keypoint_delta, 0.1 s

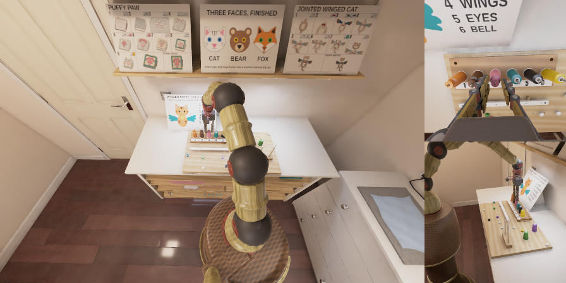R -24 818 733, 0 100 -1, 100 0 -1, 31. Base. Camera 1812, 0 80 60, 100 0 0

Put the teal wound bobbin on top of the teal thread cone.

R500492501 B500500500
